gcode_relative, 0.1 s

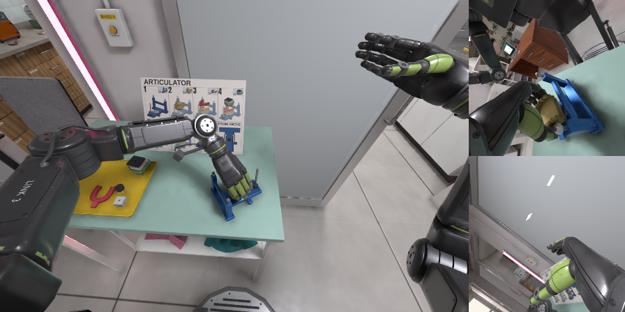R 473 -229 461, 10 99 10, 99 -11 12, 96, tips 15 -12 123, 21 106 124, 4 106 125, -13 107 122, -28 104 102. L 436 26 68, 16 -26 -95, 86 52 0, 66, tips 16 -7 124, 21 -88 125, 4 -88 125, -12 -82 122, -27 -84 109. Base. Camera 104 4 568, 69 5 -73, 7 -100 0

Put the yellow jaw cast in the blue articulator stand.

T2 G91 G1 X0.5 Y0.3 Z-2.0 A0.3 B0.1 C0.0 S50.2
